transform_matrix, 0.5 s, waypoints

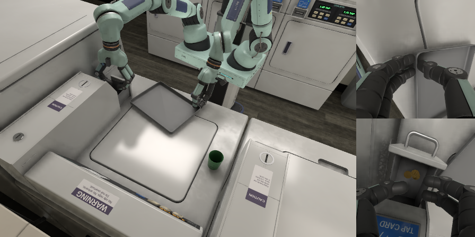R 792 -136 86, 10 1 -100, -42 91 -3, 26, tips 0 -25 159, 15 23 160, -15 23 160. L 604 173 26, 42 -3 -91, 91 -6 42, 1, tips 0 13 176, 15 -10 178, -15 -11 178. Camera 1260 484 737, -56 -35 -75, -58 81 6
right matrix: -0.904 -0.416 0.099 0.792 -0.417 0.909 0.013 -0.136 -0.095 -0.030 -0.995 0.086; gripper: 0.026; thumb: 0.000 -0.025 0.159; index: 0.015 0.023 0.160; middle: -0.015 0.023 0.160
left matrix: 0.064 0.905 0.421 0.604 0.998 -0.059 -0.025 0.173 0.002 0.421 -0.907 0.026; gripper: 0.001; thumb: 0.000 0.013 0.176; index: 0.015 -0.010 0.178; middle: -0.015 -0.011 0.178

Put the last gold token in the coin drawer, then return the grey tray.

right matrix: -0.905 -0.416 0.086 0.752 -0.417 0.909 0.008 -0.123 -0.082 -0.029 -0.996 0.146; gripper: 0.028; thumb: 0.000 -0.027 0.159; index: 0.015 0.025 0.160; middle: -0.015 0.024 0.160
left matrix: 0.065 0.903 0.424 0.700 0.998 -0.059 -0.027 0.205 0.001 0.425 -0.905 0.028; gripper: 0.000; thumb: 0.000 0.005 0.173; index: 0.015 -0.003 0.175; middle: -0.015 -0.004 0.175
